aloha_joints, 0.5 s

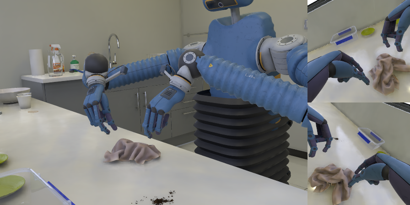R joints 84 37 -70 107 75 -66 44, 719 1 96, -23 27 -94, 86 51 -7, 14, tips 16 19 145, 15 62 142, 6 36 80, -9 32 71. L joints 70 51 -55 129 51 -87 86, 651 148 96, 1 -35 -94, -97 -21 7, 13, tips 16 -19 145, 15 -60 142, 6 -35 79, -9 -32 69. Torso joints 218. Camera 1171 830 344, -60 -78 -18, -79 61 -5
[1.219, 0.884, -0.960, 2.248, 0.884, -1.520, 1.501, 0.12, 0.016, -0.019, 0.145, 0.015, -0.060, 0.142, 0.006, -0.035, 0.079, -0.009, -0.032, 0.069, 1.469, 0.650, -1.223, 1.872, 1.301, -1.147, 0.773, 0.12, 0.016, 0.019, 0.145, 0.015, 0.062, 0.142, 0.006, 0.036, 0.080, -0.009, 0.032, 0.071, 0.218]

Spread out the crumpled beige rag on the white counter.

[1.204, 0.852, -0.987, 2.218, 0.841, -1.504, 1.504, 0.10, 0.015, -0.021, 0.145, 0.015, -0.062, 0.142, 0.006, -0.034, 0.080, -0.009, -0.031, 0.071, 1.451, 0.619, -1.236, 1.834, 1.283, -1.129, 0.754, 0.11, 0.014, 0.020, 0.145, 0.015, 0.062, 0.142, 0.007, 0.035, 0.081, -0.009, 0.032, 0.071, 0.219]
